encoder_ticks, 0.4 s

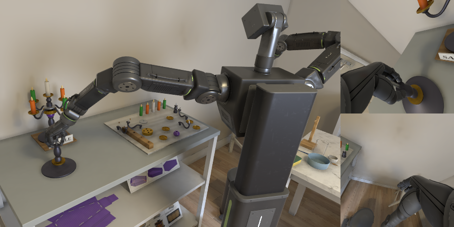R joints -9 128 16 118 99 -47 46, 482 -301 1184, 0 0 -100, 100 0 0, 81, tips 13 -10 103, 18 89 104, 3 90 105, -11 90 102, -24 88 86. L joints 35 109 -83 79 70 -40 93, 198 777 939, 0 0 -100, 11 -99 0, 18, tips 15 -23 104, 20 -54 105, 5 -54 105, -9 -34 52, -17 -33 47. Torso joints 768. Base. Camera -803 594 1543, 87 -25 -42, -24 -97 9
1941,3504,2225,3396,3173,1517,2568,81,13,-10,103,18,89,104,3,90,105,-11,90,102,-24,88,86,2442,3288,1108,2947,2846,1590,3110,18,15,-23,104,20,-54,105,5,-54,105,-9,-34,52,-17,-33,47,768,0,0,2048

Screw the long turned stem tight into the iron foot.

1940,3504,2225,3396,3170,1519,2570,81,13,-10,103,18,89,104,3,90,105,-11,90,102,-24,88,86,2631,3331,921,2907,3241,1859,2295,4,13,-43,98,18,-44,102,4,-46,102,-8,-35,49,-18,-34,44,769,0,0,2048
